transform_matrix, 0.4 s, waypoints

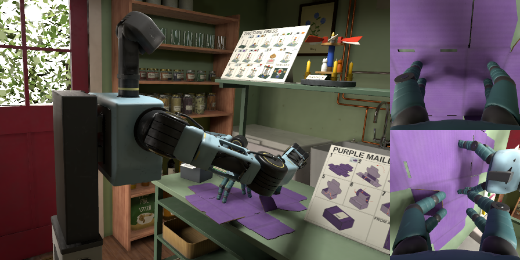R 581 -47 81, -1 66 -75, -1 75 66, 38, tips 19 -24 130, 19 30 131, -19 30 131, -19 -24 130. L 529 56 15, 0 0 -100, 100 0 0, 112, tips 19 66 131, 19 -66 131, -19 -66 131, -19 67 131. Base. Camera -263 -915 518, 51 84 -18, 86 -51 4
right matrix: -1.000 -0.009 -0.007 0.581 -0.012 0.750 0.661 -0.047 -0.001 0.661 -0.750 0.081; gripper: 0.038; thumb: 0.019 -0.024 0.130; index: 0.019 0.030 0.131; middle: -0.019 0.030 0.131; ring: -0.019 -0.024 0.130
left matrix: -0.003 1.000 0.001 0.529 1.000 0.003 0.001 0.056 0.001 0.001 -1.000 0.015; gripper: 0.112; thumb: 0.019 0.066 0.131; index: 0.019 -0.066 0.131; middle: -0.019 -0.066 0.131; ring: -0.019 0.067 0.131
base: 0.000 0.000 0.000

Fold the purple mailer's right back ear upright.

right matrix: -1.000 -0.009 -0.007 0.581 -0.011 0.838 0.545 -0.022 0.001 0.545 -0.838 0.039; gripper: 0.048; thumb: 0.019 -0.034 0.132; index: 0.019 0.031 0.131; middle: -0.019 0.031 0.131; ring: -0.019 -0.032 0.131
left matrix: -0.004 1.000 0.003 0.529 1.000 0.004 0.004 0.056 0.004 0.003 -1.000 0.010; thumb: 0.018 0.066 0.132; index: 0.019 -0.064 0.132; middle: -0.019 -0.065 0.132; ring: -0.019 0.066 0.131
base: 0.000 0.000 -0.001
